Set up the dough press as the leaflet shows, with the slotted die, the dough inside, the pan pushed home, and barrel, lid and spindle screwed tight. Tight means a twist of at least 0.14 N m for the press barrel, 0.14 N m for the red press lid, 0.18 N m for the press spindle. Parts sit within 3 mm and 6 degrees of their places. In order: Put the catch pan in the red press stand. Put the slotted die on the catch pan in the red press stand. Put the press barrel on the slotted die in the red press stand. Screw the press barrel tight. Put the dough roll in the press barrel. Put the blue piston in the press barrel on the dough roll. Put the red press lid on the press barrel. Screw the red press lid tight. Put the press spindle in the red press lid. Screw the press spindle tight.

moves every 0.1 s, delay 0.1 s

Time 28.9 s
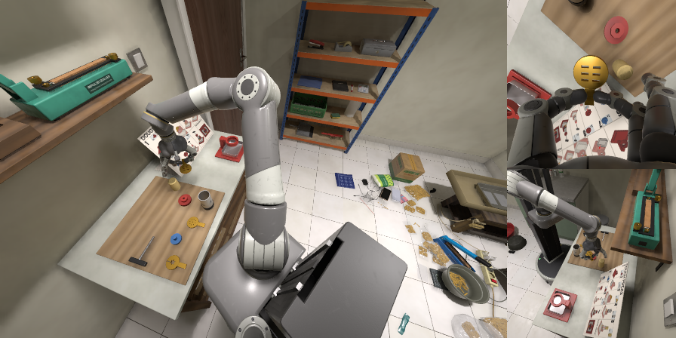C552 R413659386499600506405501468010t500480660i530595676m500513661r470595676e501554354

R532498526502541499500e510495496
R531499526502541499500
R530500526501541499500
R531502528501541498500
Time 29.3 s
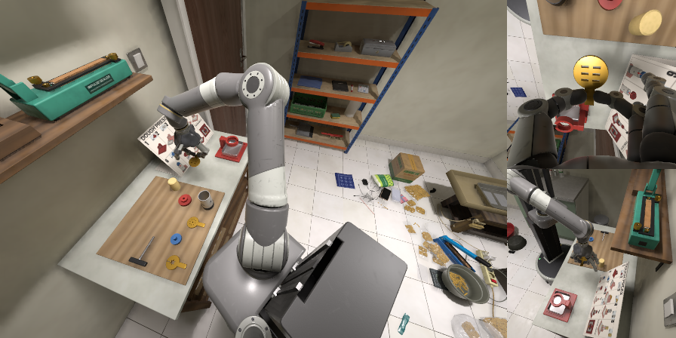C552 R429658399505600507408502538010t500480660i530595676m500513661r470595676e506551351

R532503531501541498500e503505504
R533503534501540499500e505509507
R535505537501540498500e504511509
R536507540501539498500
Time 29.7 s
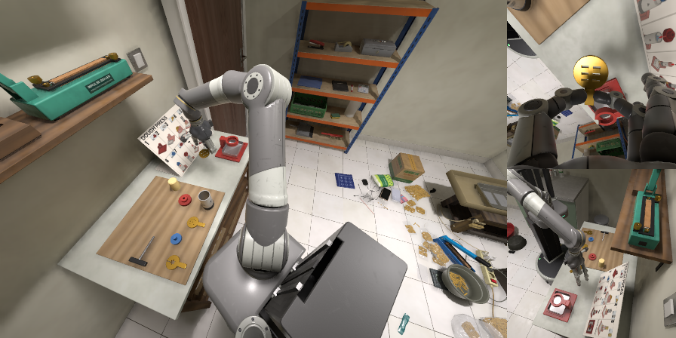C552 R444660414511599503449503586010t500480660i530595676m500513661r470595676e507554354

R537510543501537498500
R539512545500534499500
R538514545500529499500e503529520
R534515541501523499500t500521485m500471480
